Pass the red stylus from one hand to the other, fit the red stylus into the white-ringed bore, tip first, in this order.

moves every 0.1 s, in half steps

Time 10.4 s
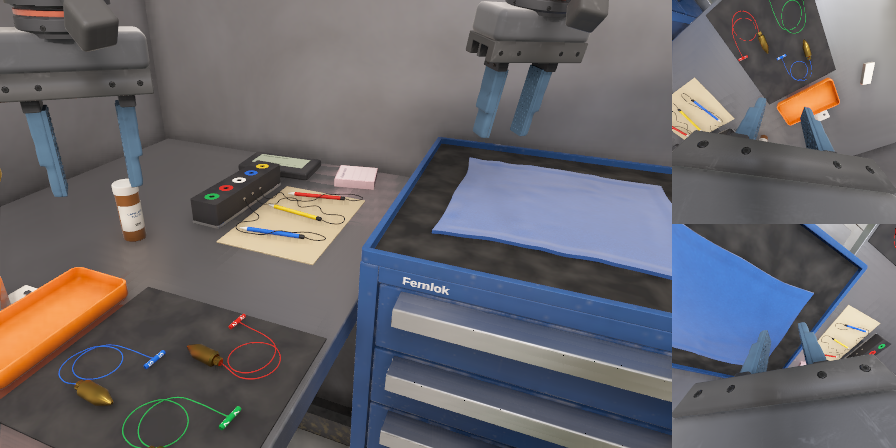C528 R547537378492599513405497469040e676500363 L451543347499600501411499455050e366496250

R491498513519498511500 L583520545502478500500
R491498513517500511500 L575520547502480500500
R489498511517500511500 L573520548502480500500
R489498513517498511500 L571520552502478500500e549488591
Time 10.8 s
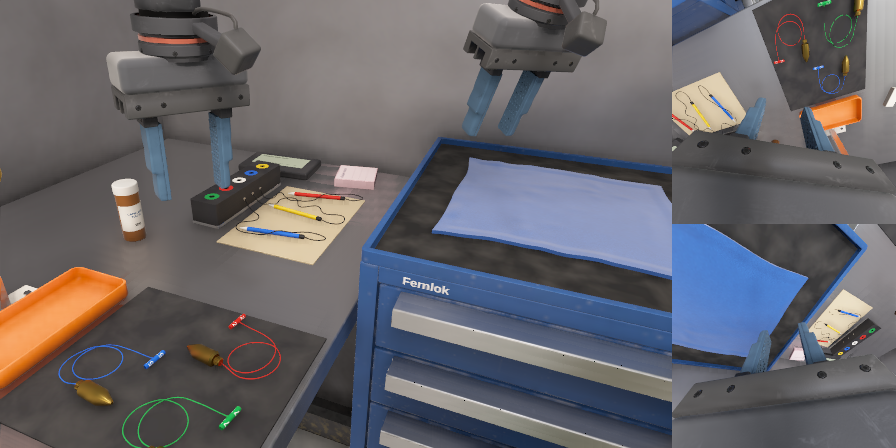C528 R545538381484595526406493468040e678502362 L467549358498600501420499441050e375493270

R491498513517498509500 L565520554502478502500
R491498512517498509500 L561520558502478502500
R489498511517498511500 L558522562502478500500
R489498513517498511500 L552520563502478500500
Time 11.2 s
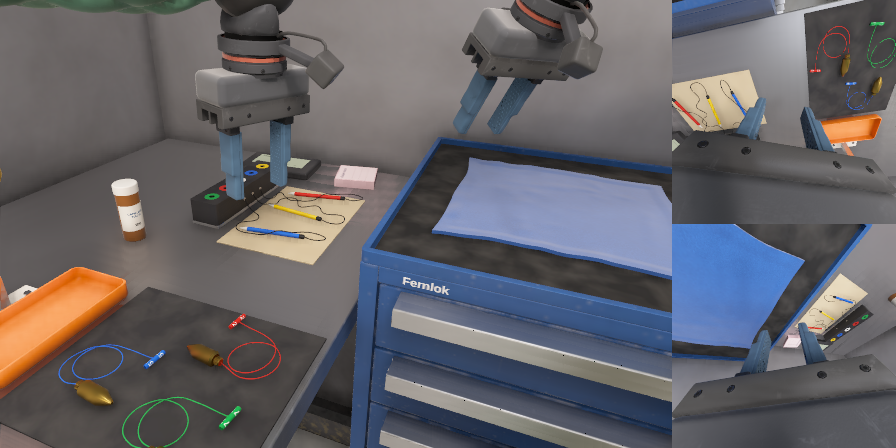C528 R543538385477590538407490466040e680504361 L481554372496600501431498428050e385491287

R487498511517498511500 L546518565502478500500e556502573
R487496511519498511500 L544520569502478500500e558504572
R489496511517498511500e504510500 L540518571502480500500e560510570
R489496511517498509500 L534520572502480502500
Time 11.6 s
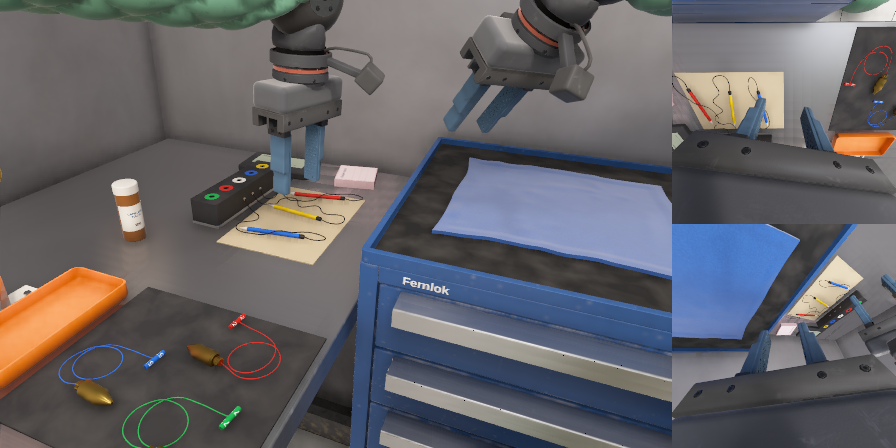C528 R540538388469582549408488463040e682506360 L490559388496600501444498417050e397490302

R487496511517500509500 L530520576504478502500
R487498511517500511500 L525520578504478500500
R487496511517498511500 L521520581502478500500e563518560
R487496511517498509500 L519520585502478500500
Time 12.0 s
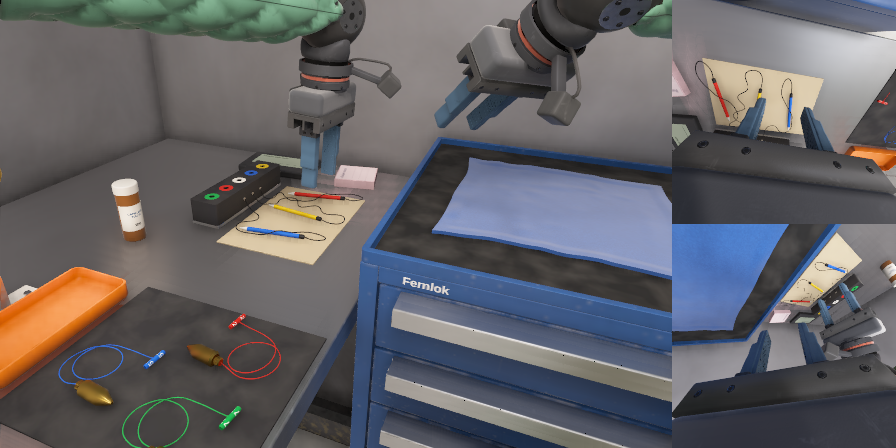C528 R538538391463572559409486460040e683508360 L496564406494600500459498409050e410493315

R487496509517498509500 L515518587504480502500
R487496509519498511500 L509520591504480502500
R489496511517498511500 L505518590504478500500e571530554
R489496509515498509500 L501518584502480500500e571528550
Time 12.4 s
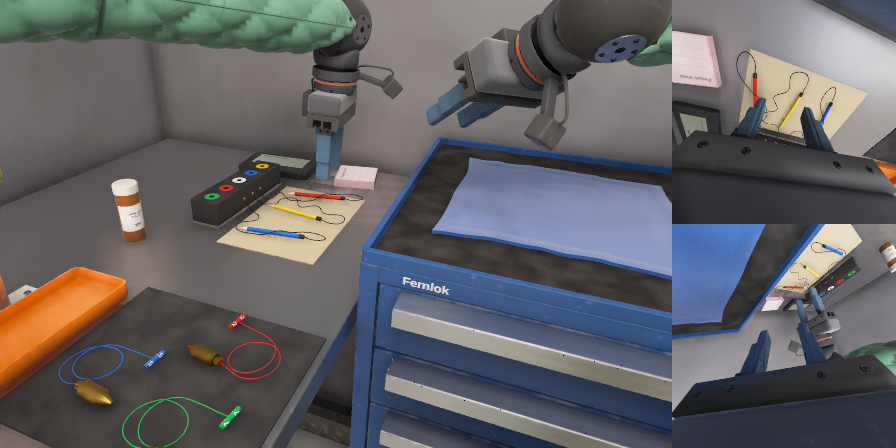C528 R536538395457561567411484457040e684512360 L499569427494600500475499403050e424497325

R490494505514498507500 L498512574502484502500
R494494504510500507500 L497508554504488502500
R494496502508500504500 L496504534504492500500
L495500516
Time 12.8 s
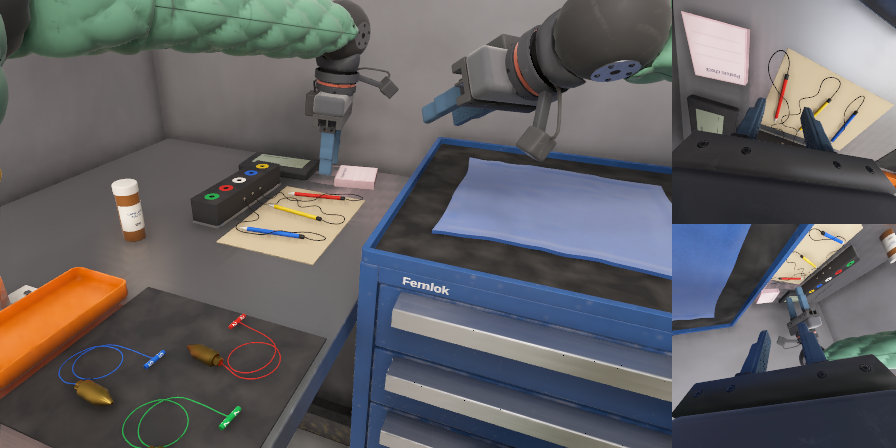C528 R535538396455554571412484456040e684514360 L499572438493600501483499402050e433501331

hold
hold
hold
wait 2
R498496498 L498496498
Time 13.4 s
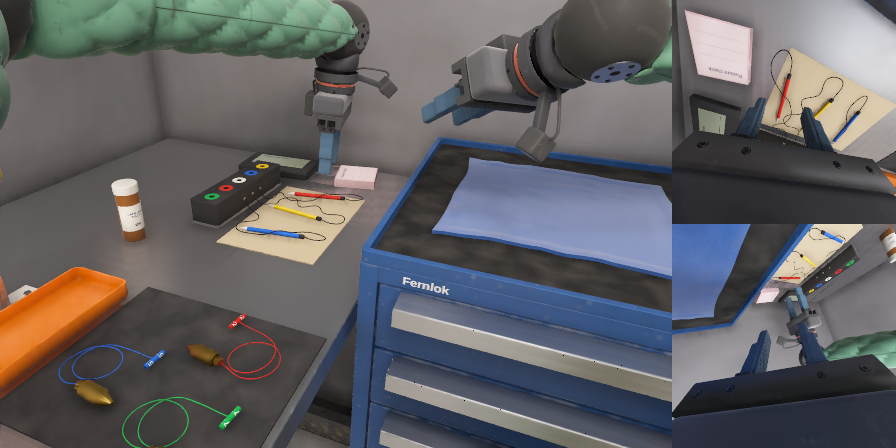C528 R535538396455554571412484456040e685515360 L499572439493600501482500402050e433501332

R496494496 L496494496
hold
L498494496
hold
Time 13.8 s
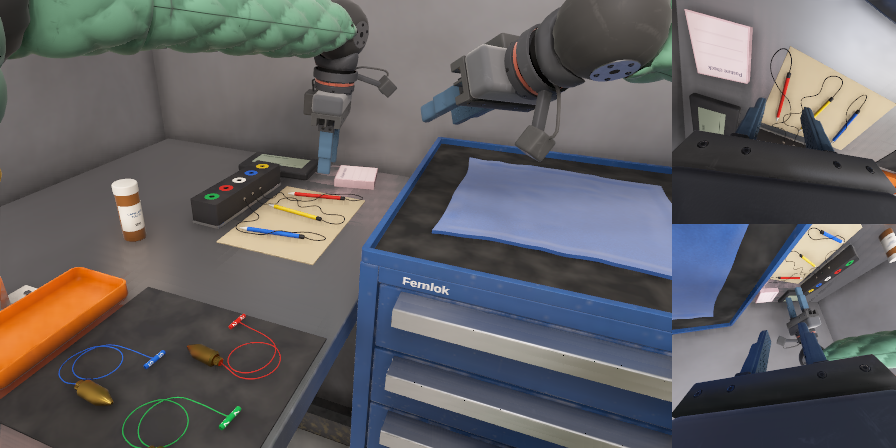C528 R534537396455554571412484456040e684514360 L498571438493600501482500402050e433501332

hold
L488506499500500502468
L476518501
L464530502502500502500
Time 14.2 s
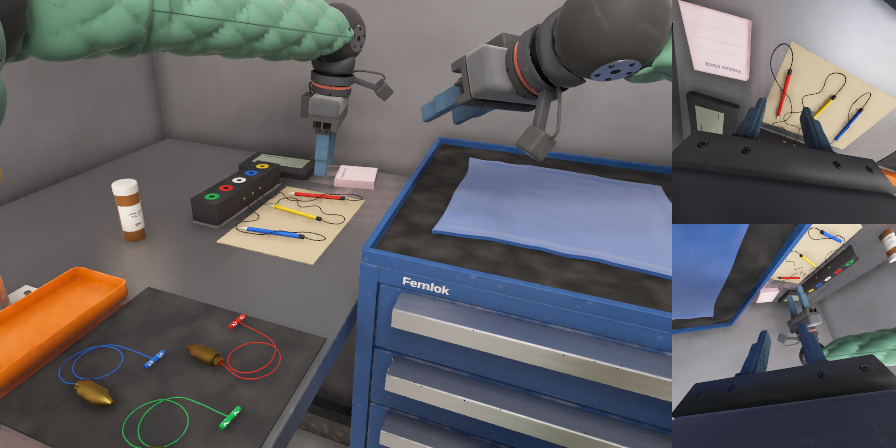C528 R534537396454554571412484456040e684514360 L496574439492600501482499402037e432502331

L456538503502500504500e502526506
L458540503502500506500
L468534504
L480526501500502502500
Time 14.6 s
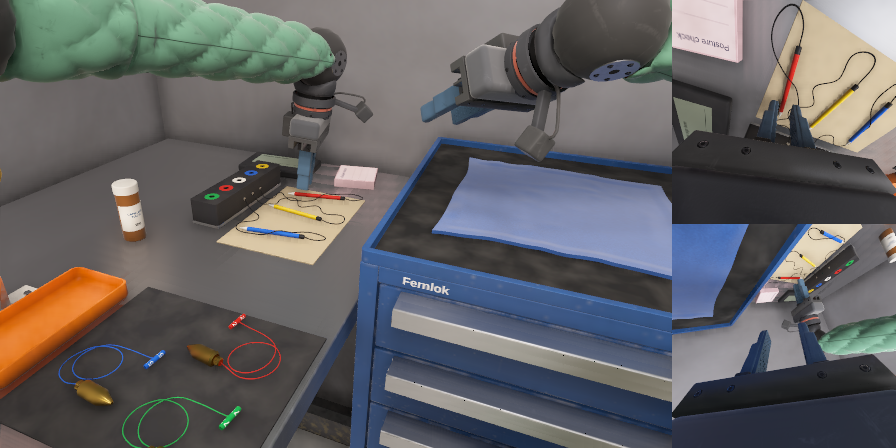C528 R534537396455554571412484456040e684514360 L488582440489599502482500402018e429505331

L490518497
L496510498
L498506498
hold
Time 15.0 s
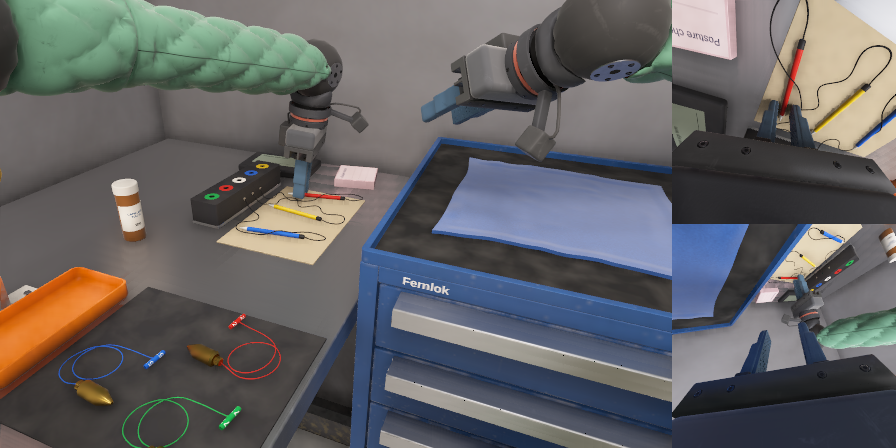C528 R534537396455554571412484456040e684514360 L487586440488599502482500402018e429507331

hold
L498496496500500500482
hold
hold
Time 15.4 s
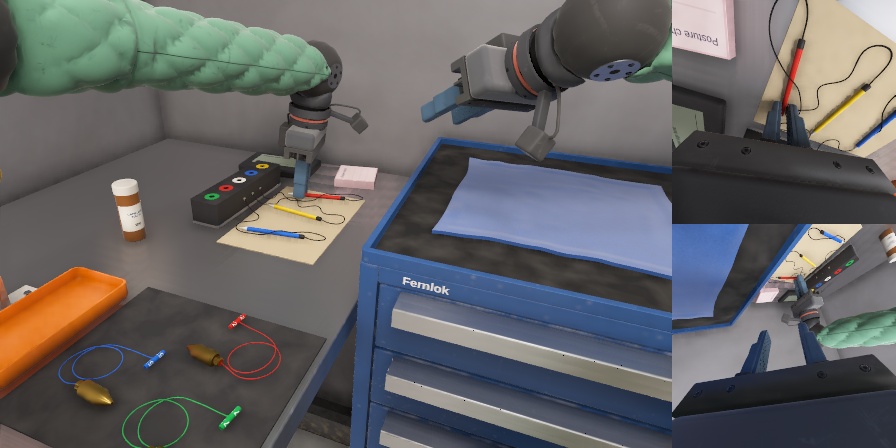C528 R534537396455554571412484456040e684514360 L487586440488599502482499402006e429507331

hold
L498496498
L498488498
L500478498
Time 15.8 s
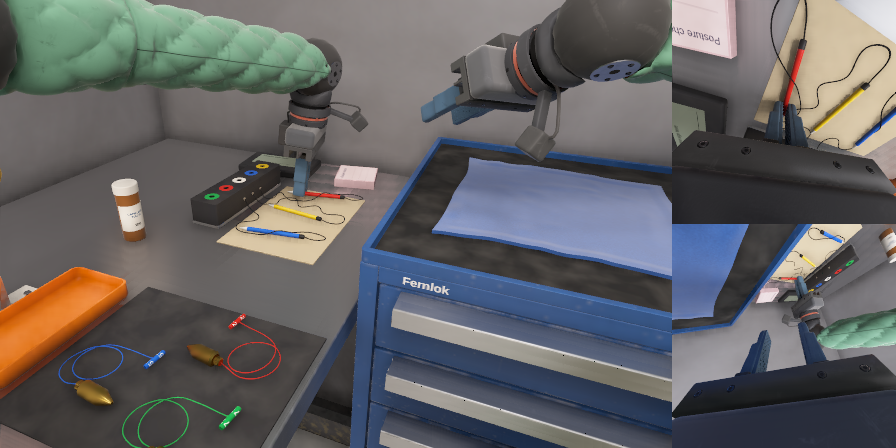C528 R534537396455554571412484456040e684514360 L486585440488599502482499402006e429507331

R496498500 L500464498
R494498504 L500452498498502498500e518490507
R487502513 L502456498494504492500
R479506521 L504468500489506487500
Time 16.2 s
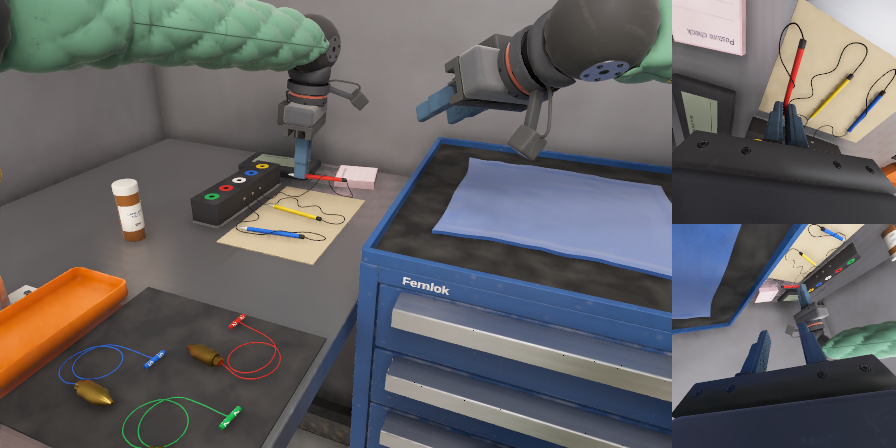C528 R533538398455554571412484456040e683515361 L487576440492600499479497402006e429503330

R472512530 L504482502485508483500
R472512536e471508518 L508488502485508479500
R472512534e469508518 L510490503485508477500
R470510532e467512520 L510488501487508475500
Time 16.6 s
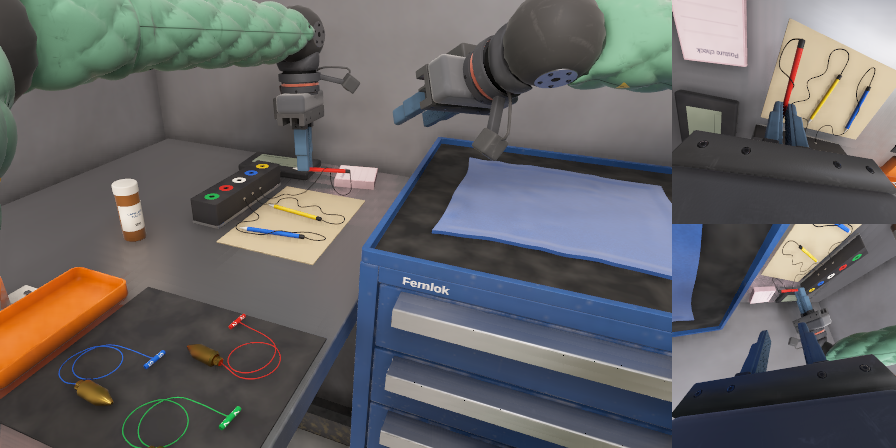C528 R526541407455554571412484456040e677516365 L489574442508599487472490405006e432508332

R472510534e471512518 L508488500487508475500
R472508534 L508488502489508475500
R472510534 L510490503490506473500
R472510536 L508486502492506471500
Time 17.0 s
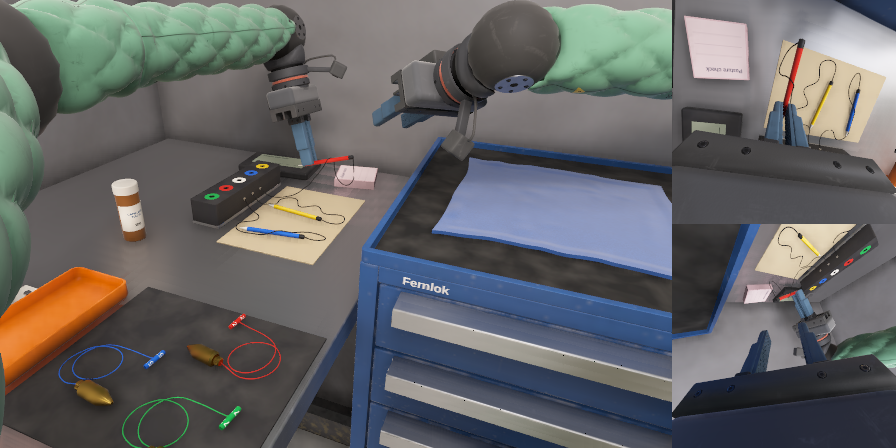C528 R520544415455554571412484456040e671517368 L491572443527594478465488407006e434515334

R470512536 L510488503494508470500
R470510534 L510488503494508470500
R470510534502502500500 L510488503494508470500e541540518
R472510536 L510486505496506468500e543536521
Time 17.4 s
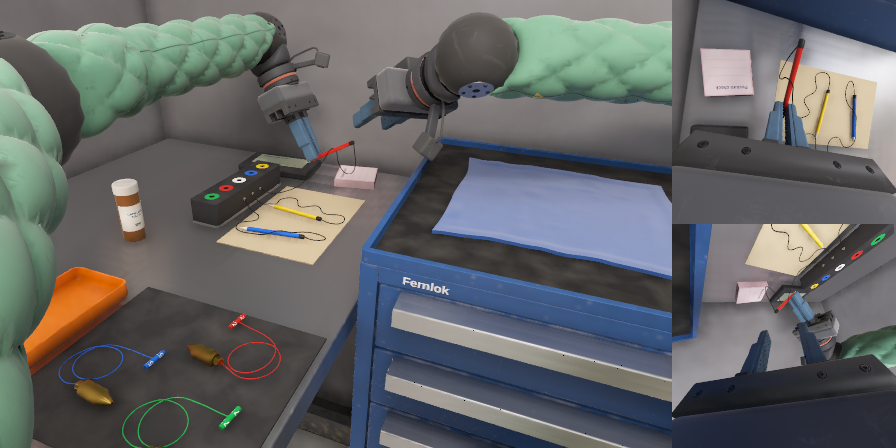C528 R514548424455554571411484456040e665519371 L494570444546584472457493410006e436522336

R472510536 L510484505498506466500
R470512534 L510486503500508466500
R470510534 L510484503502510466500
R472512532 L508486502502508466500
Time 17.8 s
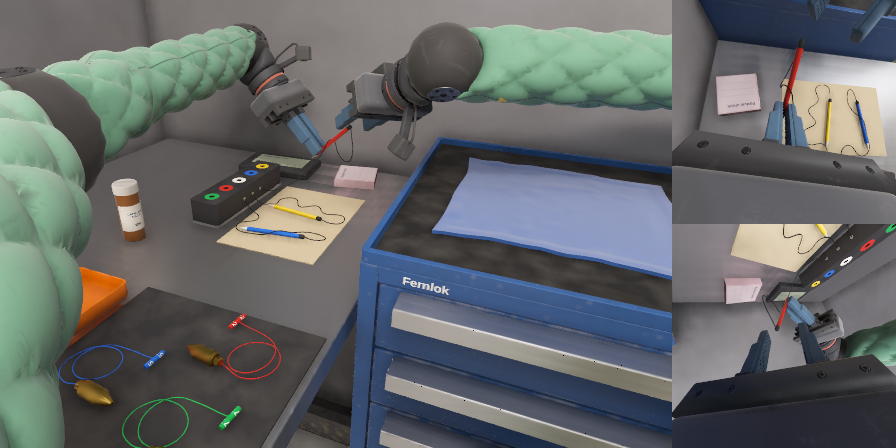C528 R507551433455554571411484456040e658521374 L496567446564570468451506413006e438529337

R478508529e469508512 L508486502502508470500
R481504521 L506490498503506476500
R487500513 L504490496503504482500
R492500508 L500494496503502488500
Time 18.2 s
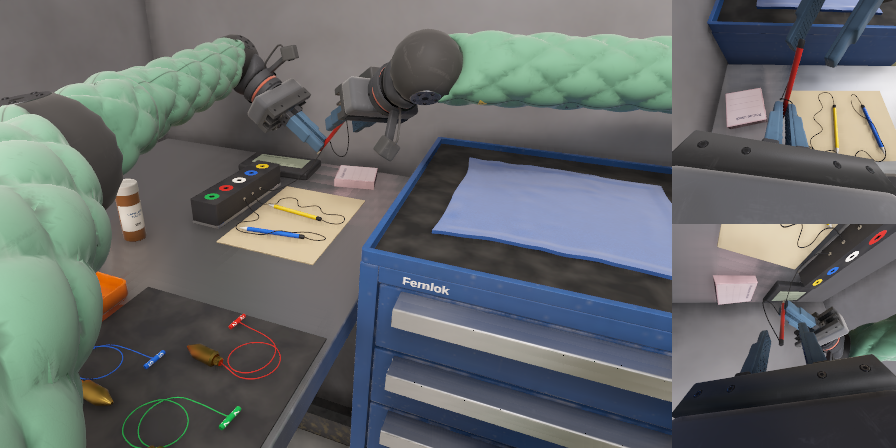C528 R504553437455554571411484456040e653521376 L497565447574559467449516415006e441534338

L502496496500502496500
hold
hold
hold
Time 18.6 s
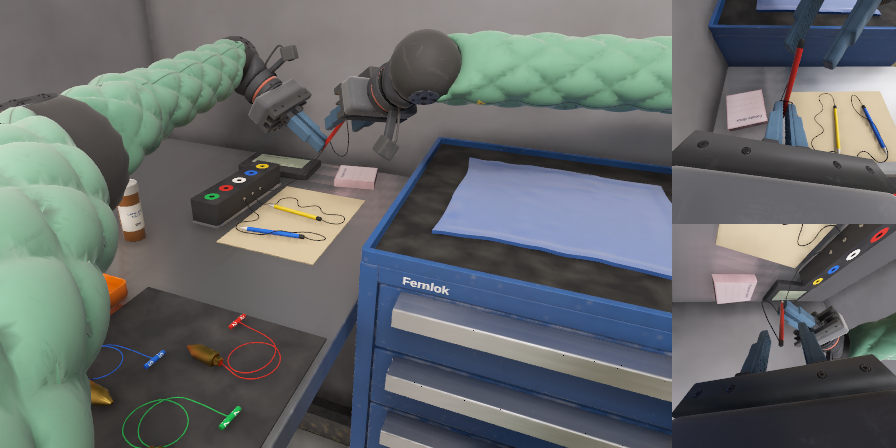C528 R504553438455554571411484456040e653521376 L497565447574558466449516416006e442534338

hold
hold
R498498498
hold
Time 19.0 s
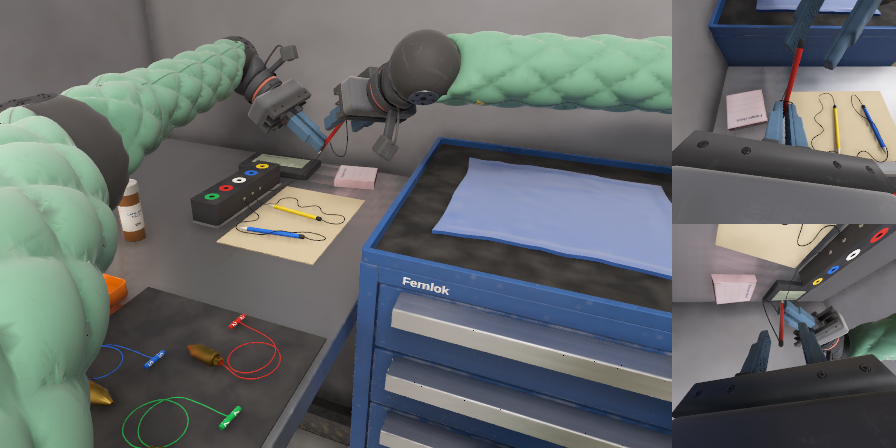C528 R504553438455554571411484456040e653522376 L497565447574558466449516416006e442534338

hold
hold
R496500502502498504500
R494506508503498510500
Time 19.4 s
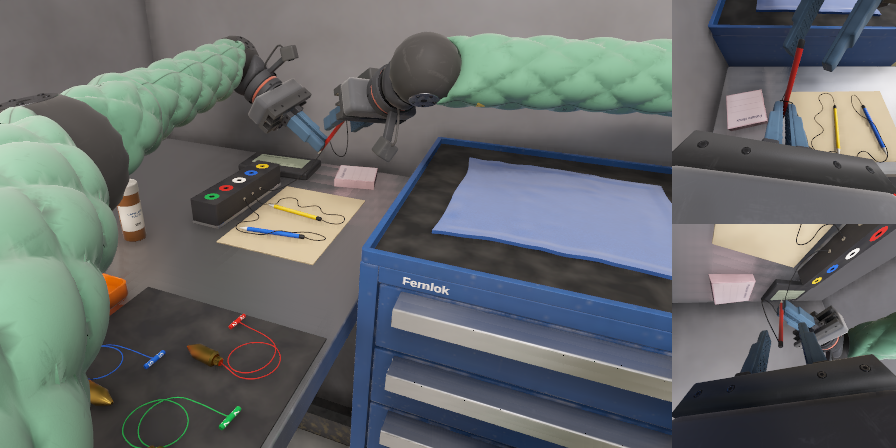C528 R503553439453552571412482456040e653522376 L497565447574558466449516416006e442534338

R491516515505496512500
R487522523505496512480
R484518525503498510500
R483512519
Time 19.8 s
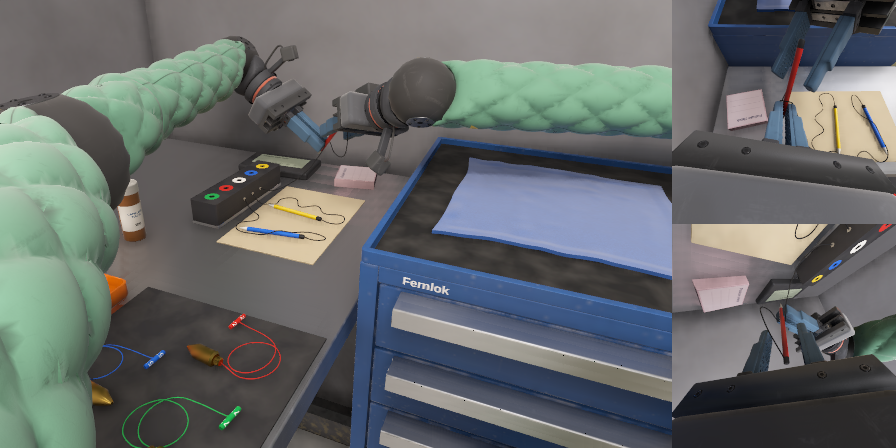C528 R501558444448546572415477453025e653529376 L497565447574558466449516416006e442534338

R485506511 L498496494
R490504507
hold
hold
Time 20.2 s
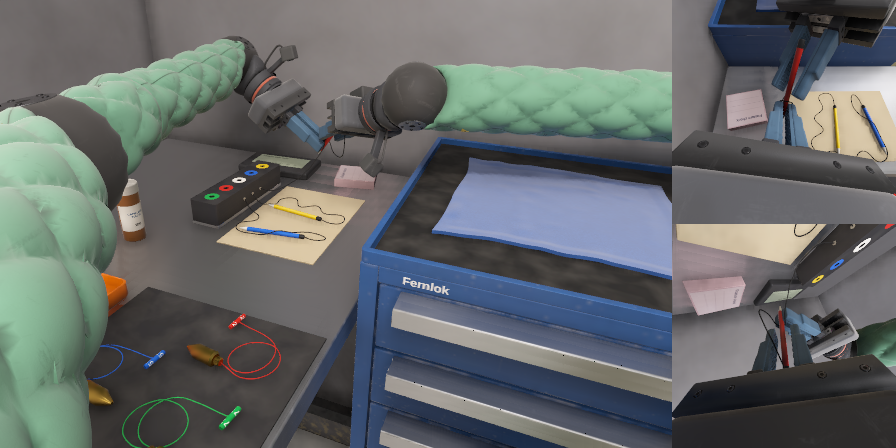C528 R499559446448546572415477453020e651530377 L497565447574558466449516416006e442534338

R500496498500500500480
hold
hold
hold
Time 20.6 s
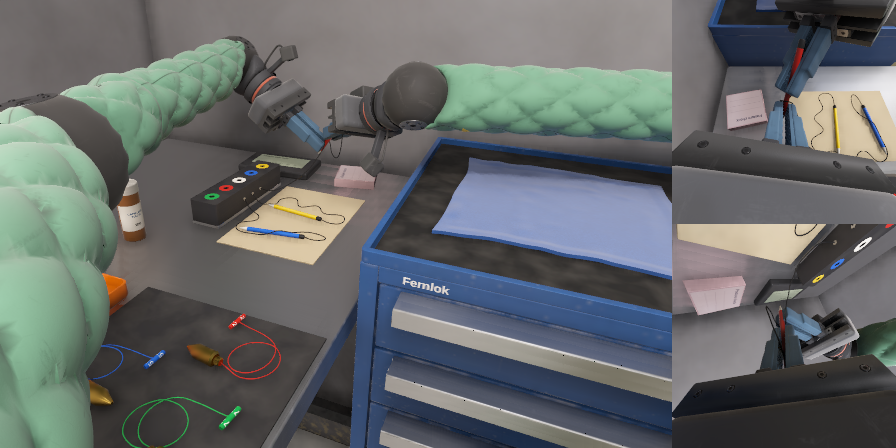C528 R499559446448546572415477453006e651530377 L497565447574558466449516416006e442534338

hold
hold
hold
hold
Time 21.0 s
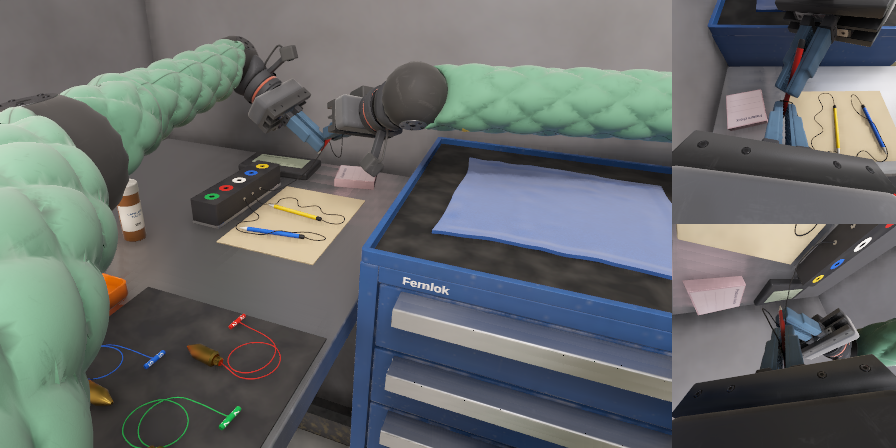C528 R499559446448546572415477453006e651530377 L497565447574558466449516416006e442534338

hold
R500496496
hold
hold
R498496496
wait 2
L498496496500500500514
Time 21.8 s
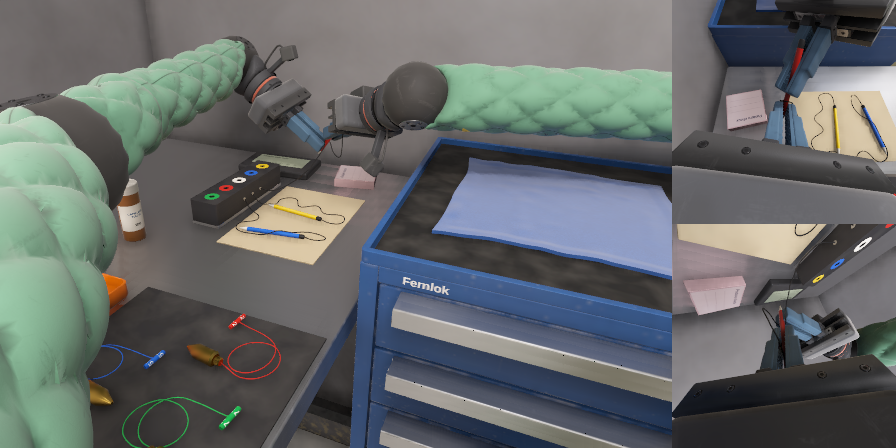C528 R499559446448546572415477453006e651530377 L497565447574558466449516416006e442534338

hold
hold
hold
L500498494502500500520
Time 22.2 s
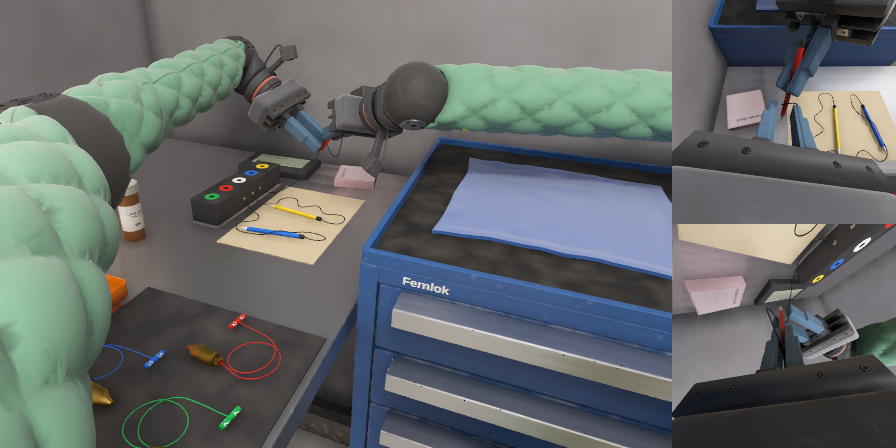C528 R499559446448546572415477453006e651530377 L497565447574558466449516416020e442534339

L494492496
L482484501
R494496496500498498500 L474478506500498500500
R486498493496496494500 L469478510500494502500
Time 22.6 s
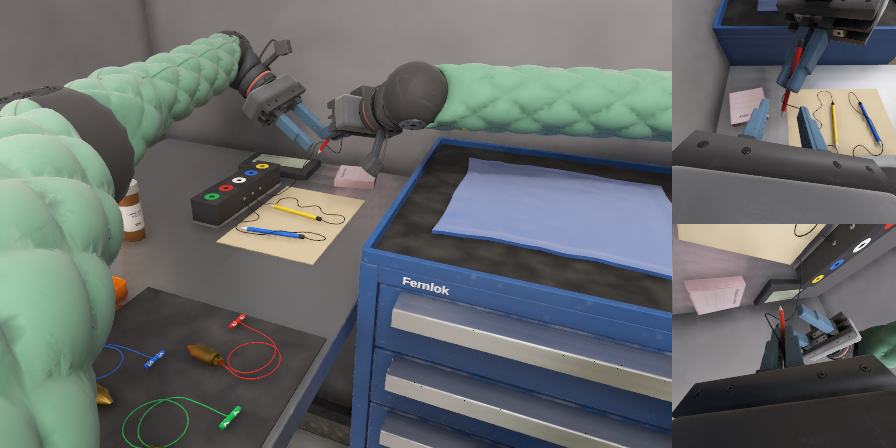C528 R499559446448547571415477453006e651530377 L494563449574558467449516416040e444532339

R469500488493496488500 L467482516502490506500
R451500483487492481500 L471488518506484508500
R435500478483490477500 L475494519505482510500
R429502476481488475500 L473496520505480512500
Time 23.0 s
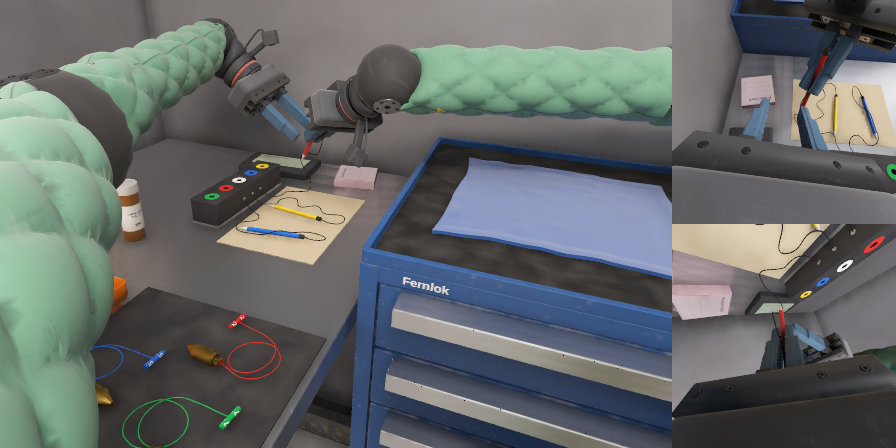C528 R489560443451559564415483450006e640523380 L487561454573563476457516411040e444529339

R427502476480488471500 L477494523505480514500
R429500476480488471500 L475496523505480514500
R431500474480488473500 L477494521505480512500
R431502474480488473500 L475494521505480512500e541484514
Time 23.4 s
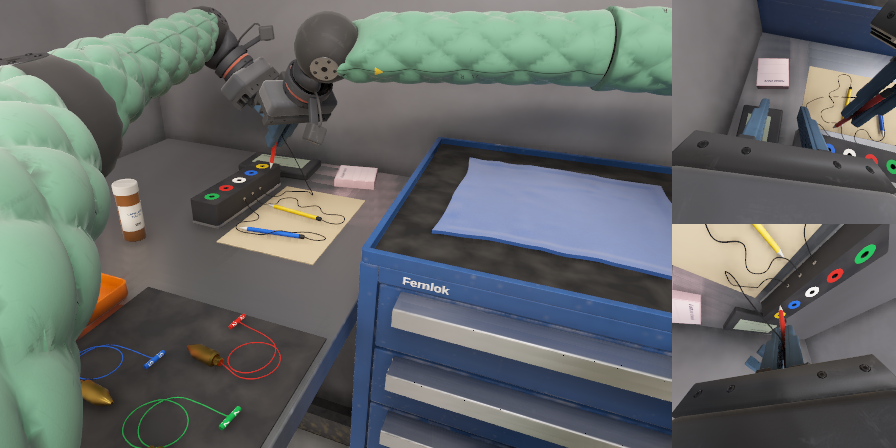C528 R473561438460578549418493443006e619514383 L482560461569571489470515406040e442526338

R437500476481490475500 L479494515503484510500
R447498481485490479500 L485494511504488508500
R463498486489492485500 L492498504502492506500
R479498491493496490500 L498496498502496502500
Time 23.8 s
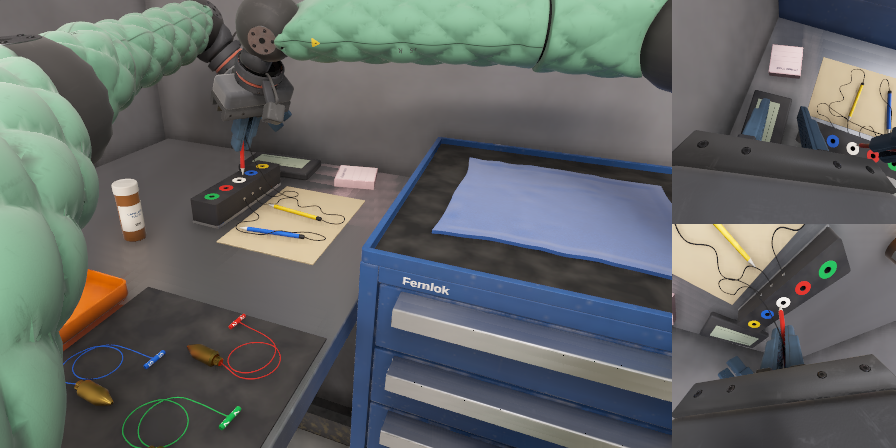C528 R462562434470588536422499438006e601510382 L478560465566575497478515404040e441522338

R490496493
R498496496
hold
hold
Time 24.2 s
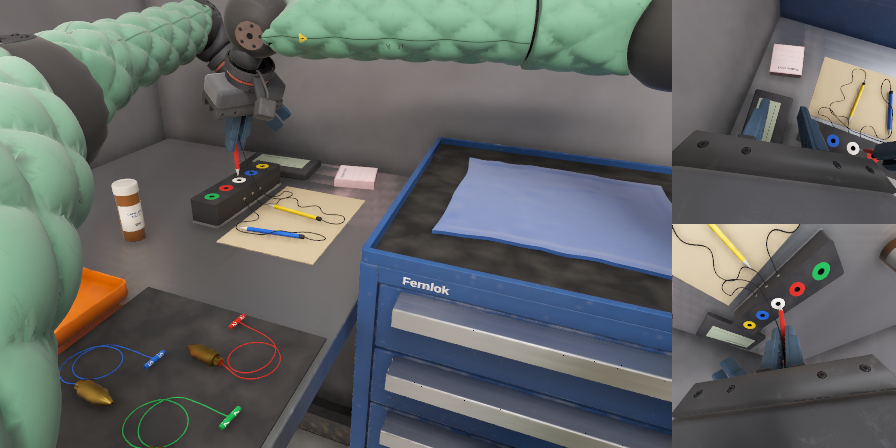C528 R460562434472589535422500437006e598509382 L478560465566575497478515404040e440522338

hold
hold
hold
R504496500
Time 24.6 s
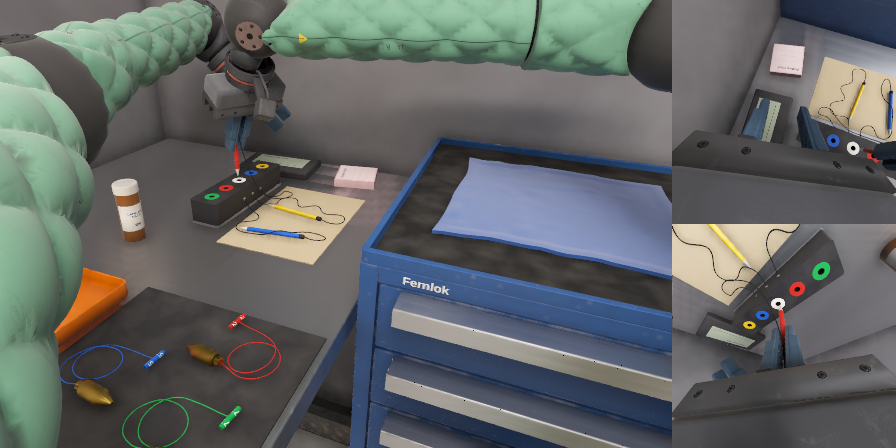C528 R460562434472589535422500437006e598509382 L477560465566575497478515404040e440522338

hold
hold
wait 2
R502498498
R502500500500500498500
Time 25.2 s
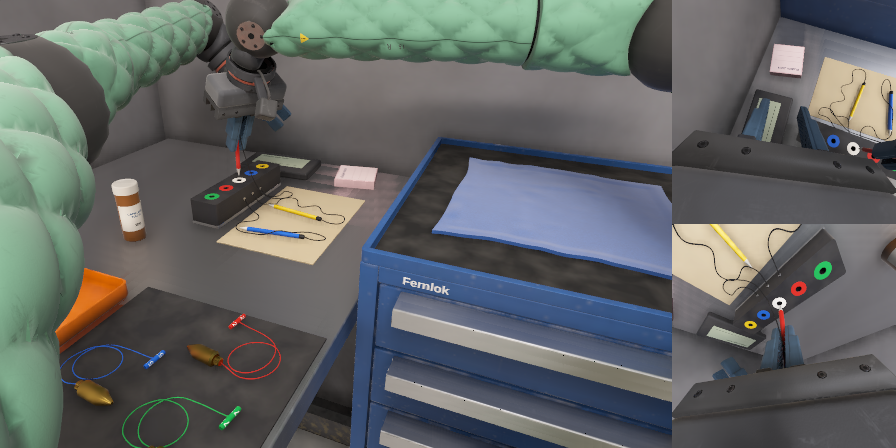C528 R460562434472589535422500438006e599510382 L478560465566575497478515404040e441522338

R502502504498500498500
R500504504
R502506502498500498500
R502506500
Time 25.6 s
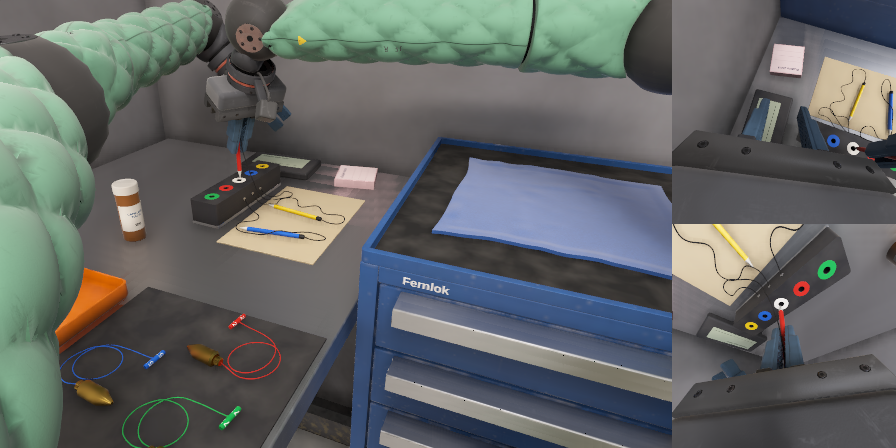C528 R460563435474590534422500438006e598510382 L478560465566575497478515404040e441522338

R500506498
R500508498
R502508498
R502508498
